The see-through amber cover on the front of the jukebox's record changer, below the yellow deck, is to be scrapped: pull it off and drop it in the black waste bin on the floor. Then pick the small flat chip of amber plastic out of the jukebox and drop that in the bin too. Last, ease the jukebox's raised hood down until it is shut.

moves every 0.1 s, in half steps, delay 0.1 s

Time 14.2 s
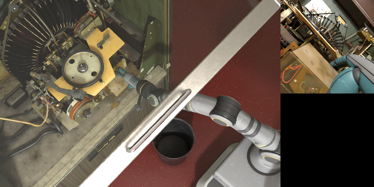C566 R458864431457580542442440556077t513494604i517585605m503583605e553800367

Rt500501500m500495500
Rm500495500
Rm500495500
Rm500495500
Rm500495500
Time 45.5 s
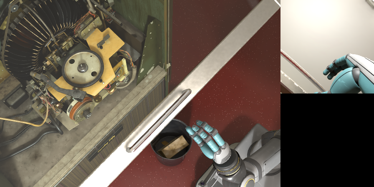C566 R518695317428469563524405481039t513514604i518565606m503565605e600772339

hold
R496492506498502498500
hold
hold
hold
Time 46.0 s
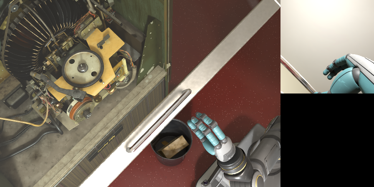C566 R517688318430478568516403485039t513514604i518565606m503565605e589774338

hold
hold
R500498506
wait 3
R484494520
R469490535
R455486549
R451484551
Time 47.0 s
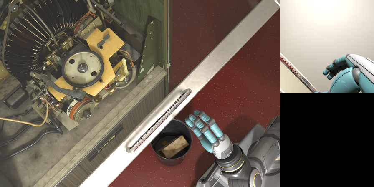C566 R515688320430478568516403484039t513514604i518565606m503565605e588774338

R453484553
R455486549
R469490537
R482494520
Rt500498500
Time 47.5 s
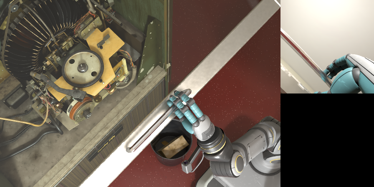C566 R506685329430478568516403485038t513515604i518565606m503565605e581776338

Rt500497500
hold
Rt500496501
Rt500504500i500494499m500495500
Ri500494500
Rt500505500i500495500m500495500
Rt500504500i500496500m500495500
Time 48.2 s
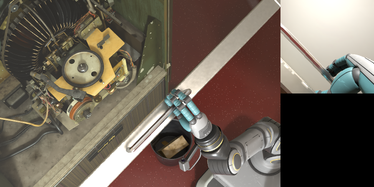C566 R505685330430478568516402485031t513518604i517561605m503562605e580776338

Rt500503500i500495500m500495500
Rt500504500i500495500m500495500
Rt500504500i500495500m500495500
Rt500504500i500495500m500495500
Rt500504500i500495500m500495500
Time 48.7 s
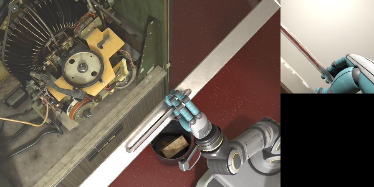C566 R505685330430478568516403484020t513522604i517555605m504555605e580776338

Rt500504500i500495500m500495500
Rt500504500i500494500m500495500
Rt500504500i500494500m500495500
Rt500504500i500494500m500495500
Rt499504500i500495500m500495500
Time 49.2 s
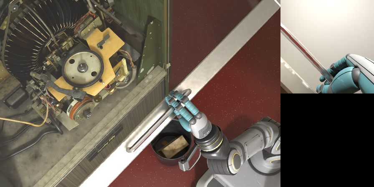C566 R505684330430478568516403484007t513528604i517547606m504548605e580776338

Rt499505500
Rt500505500i500498499
Rt500504500i500498499
Rt501511495i499490496m500496498
Rt504527484i498479489m501490494
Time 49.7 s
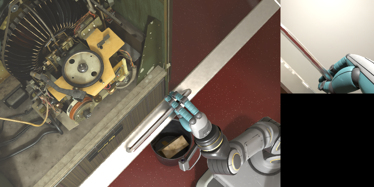C566 R505684330430478568516403485000t513534605i518544606m504542605e580776338

Rt507539470i496469480m501485490
Rt509538468i496468477m502486490
Rt509535471i496468477m502488492
R504502500t508534473
R506520498496500496500i496470478
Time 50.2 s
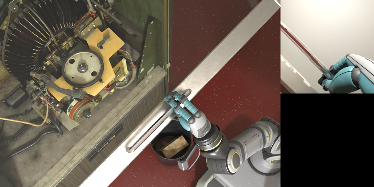C566 R504685331430478568516402485000t512541601i518540604m504538602e580776338

R506546496492500490500
R510578492486500484500
R512602492482500478500
R512618492479500476500i496469477
R510628492477500475500
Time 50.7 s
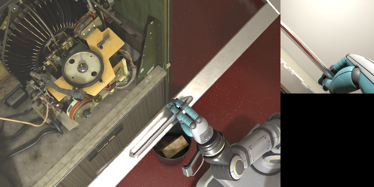C566 R506694329429487569510401492000t512542601i518540604m504537603e588773340

R508632494477500475500
R506632496475502475500m501488492
R504632498475502473500t508532474i495469477
R502634500475502473500t508531475
R502634500477500475500i495469476e536502501
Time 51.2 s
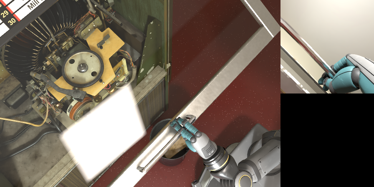C566 R508720327428511569493401508000t512544600i518539604m504537603e603772339

R500634502477500475500
R498634504475500473500t508532472i496471479
R496634506475500473500
R494634506473500473500
R492632506473500473500t508530473
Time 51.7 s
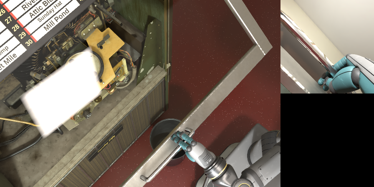C566 R508748327432535565475406524000t512546600i518538604m504537603e610773339

R490632510473500471500t508530474
R488634512473500471500i496473480
R486636514473500471500i496475481
R484636516473502471500
R482636518473502471500
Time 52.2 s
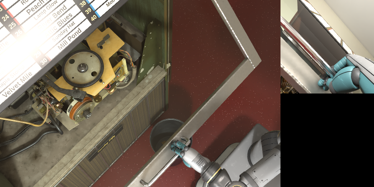C566 R507774328441558556458418540000t512546599i517536603m504538603e611773339

R480634520473502471500
R479634522473500471500i497476483
R479634524473500473500t508530474
R477634527475500475500
R475634529477500477500i497476482
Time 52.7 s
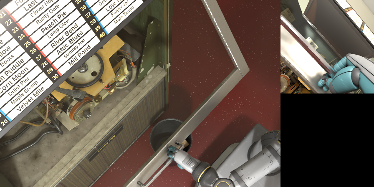C566 R505799330453576545446434553000t512546599i517535602m504536602e608772340

R473632531482500480500t508529475m500494497
R469632533486500484500t508528476
R467632537488500486500
R463630539490500488500i497476481
R461630541492500490500
